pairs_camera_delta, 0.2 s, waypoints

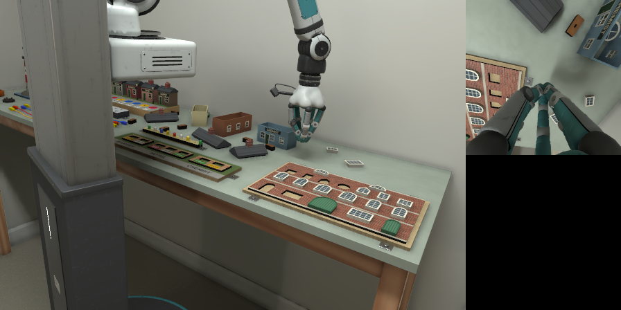R 206 -58 1082, -6 94 35, 97 -3 26, 5, tips 0 -9 149, 10 -3 152, 6 9 152, -6 8 151, -12 -4 150. Base. Camera 1244, 6 -94 -35

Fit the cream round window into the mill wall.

position x=+1 y=-6 z=-2 grip=-5 thumb thumb_x=+0 thumb_y=+7 thumb_z=-4 index index_x=-11 index_y=+3 index_z=-5 middle middle_x=-7 middle_y=-10 middle_z=-5 ring ring_x=+6 ring_y=-7 ring_z=-5 little little_x=+7 little_y=+2 little_z=-5 | base forward=+0 left=+0 turn_left=+0.0
